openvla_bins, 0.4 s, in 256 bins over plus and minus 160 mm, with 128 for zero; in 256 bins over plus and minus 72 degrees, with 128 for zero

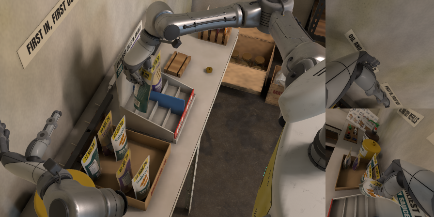R -74 -92 1327, 5 59 81, -80 50 -32, 1, tips 16 35 135, 24 51 134, 7 53 137, -11 52 131. L -274 24 806, -8 -80 59, 97 -21 -14, 104, tips 9 10 133, 25 -112 135, 7 -113 135, -11 -113 131. Base. Camera 1294, 0 -61 -79

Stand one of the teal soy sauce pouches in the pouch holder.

124 115 151 122 146 179 0 128 128 128 128 128 128 128 128 128 128 128 128 128 128 128 128 128 128 255 128 128 128 128 128 128 128 128 128 128 128 128 128 128 128
